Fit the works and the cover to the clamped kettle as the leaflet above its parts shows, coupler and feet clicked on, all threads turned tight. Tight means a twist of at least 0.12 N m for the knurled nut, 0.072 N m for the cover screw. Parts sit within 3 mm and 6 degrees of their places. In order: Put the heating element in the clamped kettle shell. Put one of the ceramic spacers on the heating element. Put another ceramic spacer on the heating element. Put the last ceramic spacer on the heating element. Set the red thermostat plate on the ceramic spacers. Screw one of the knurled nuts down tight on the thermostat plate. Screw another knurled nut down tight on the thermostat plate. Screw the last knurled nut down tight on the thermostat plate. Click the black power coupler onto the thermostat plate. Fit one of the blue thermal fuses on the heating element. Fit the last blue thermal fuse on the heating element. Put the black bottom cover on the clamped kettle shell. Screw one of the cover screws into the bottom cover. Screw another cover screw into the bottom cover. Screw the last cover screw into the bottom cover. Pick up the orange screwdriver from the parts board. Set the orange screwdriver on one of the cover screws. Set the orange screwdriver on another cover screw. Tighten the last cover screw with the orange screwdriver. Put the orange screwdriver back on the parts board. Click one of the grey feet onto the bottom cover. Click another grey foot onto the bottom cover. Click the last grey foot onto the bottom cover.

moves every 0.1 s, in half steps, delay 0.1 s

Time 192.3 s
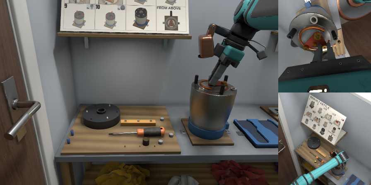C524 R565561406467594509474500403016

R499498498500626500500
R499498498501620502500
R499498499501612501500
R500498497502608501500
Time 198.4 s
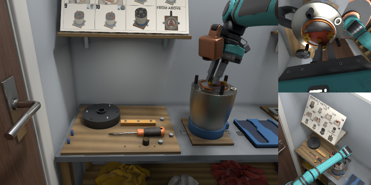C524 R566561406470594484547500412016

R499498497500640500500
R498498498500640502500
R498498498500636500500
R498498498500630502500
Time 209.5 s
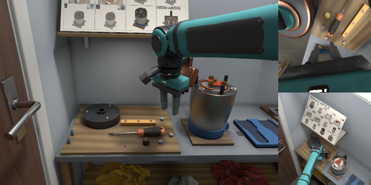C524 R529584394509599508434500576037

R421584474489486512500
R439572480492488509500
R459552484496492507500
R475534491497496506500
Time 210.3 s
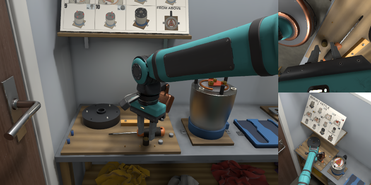C524 R512604388500600500427500568037

hold
R501504499
R503510500
R503516500
R501520499
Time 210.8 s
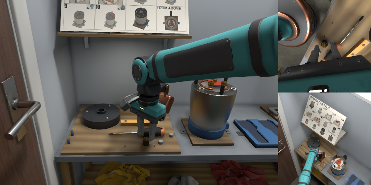C524 R512604388500600500427500568037

R500520497
R500516497
hold
R500502500
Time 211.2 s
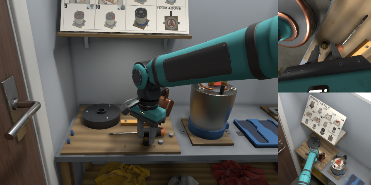C524 R512608388500600500427500568037

R500500500
R500500500500500500474
hold
R500498497
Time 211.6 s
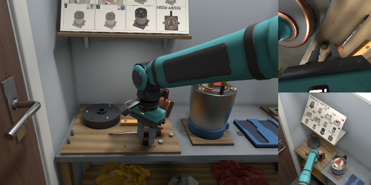C524 R512609389500600500427500568024

hold
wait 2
R500490497
R501478499
R510460502
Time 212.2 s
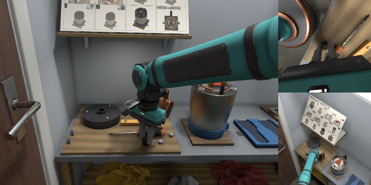C524 R512608388500600500427500568021

R523442504
R542424507
R559408511
R574398516
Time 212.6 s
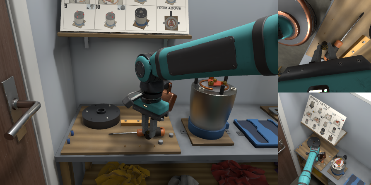C524 R515600389500600500427500568021

R583394519501500499500
R590394520
R590396523
R591398528501500499500
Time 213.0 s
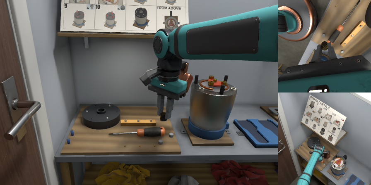C524 R528583392499600501427499568021

R592398532
R593400536
R595404540
R596414548
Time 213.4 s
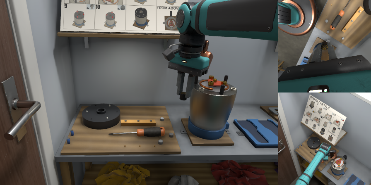C524 R543567397499600501427499568021

R597424552499500499500
R594444552
R589464549
R576486541
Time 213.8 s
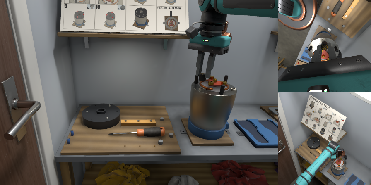C524 R559554406499600501427499568021

R561502533
R539514521499500499500
R521518511
R507516502
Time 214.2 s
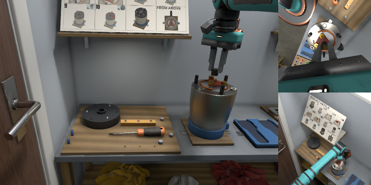C524 R570553412499600500427499568021

hold
hold
hold
hold
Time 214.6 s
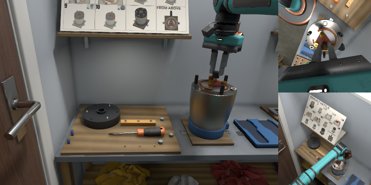C524 R571555412500600500427500568021

R500500500
R500504500
R500506500
R500508497
R500510497
R500512497
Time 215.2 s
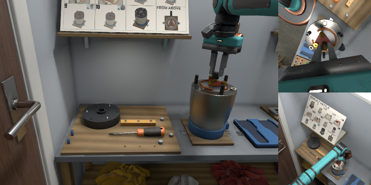C524 R571556413500600500427500568021

R500512497
R500512497
hold
hold
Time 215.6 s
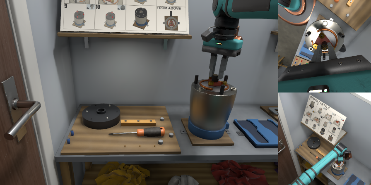C524 R571558412500600500427500568021

hold
R500506500
R500512500
R500518500
R500526500
R499532499
R499536499
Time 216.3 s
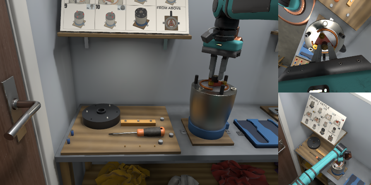C524 R571559412500600500427500568021

R500538500
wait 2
R499532499
R500524500
R499514499
R499504499
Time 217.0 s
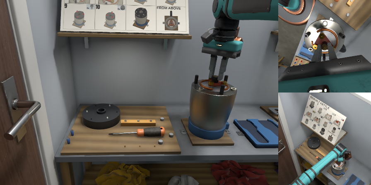C524 R571559412500600501427499568021

R499498499
R500494500
R500492500
hold
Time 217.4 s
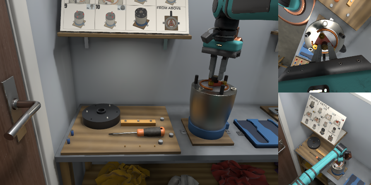C524 R571559412500600500427500568021

hold
R499492499501500499510
R499492499501500499508
hold
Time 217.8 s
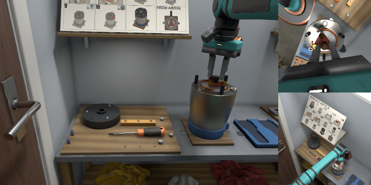C524 R571559412500600500427500568031

hold
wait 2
R501490499
R499480496
R488470490500502500500
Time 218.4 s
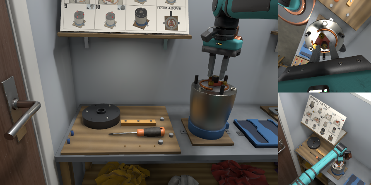C524 R571558413500600500427500568029

R472468482499506501500
R453478473500510503500
R434492466500514506495
R414512455499518507500
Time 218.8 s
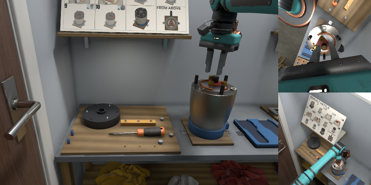C524 R566554410499600500429500571029

R399528449497522509500
R386542452496524510500
R380550459495526512500
R373554469496528512500
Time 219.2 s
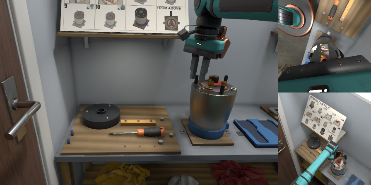C524 R550558402495600499439498579024

R368556479493528512500
R367556486493528514500
R366556491493528515500
R367554495494528515500
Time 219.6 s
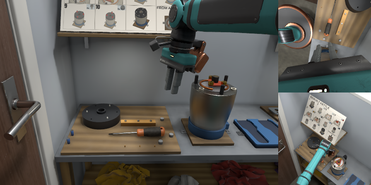C524 R528568399488599497452497588024

R366554498494528515500
R364552498492528516500
R364552499493528517500
R364552498494528517500
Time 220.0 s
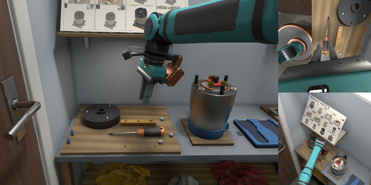C524 R506577399480598496467498594024

R363550499495526515500
R363550499496526515500
R362548500496526516500
R364548499497526516500
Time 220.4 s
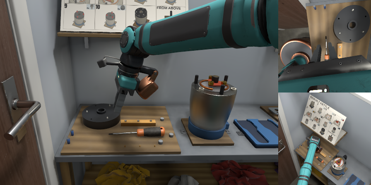C524 R483586399472596496482499598024

R367546498497526516500
R369548498498526516500
R378548499499526516500
R394546499499522514500
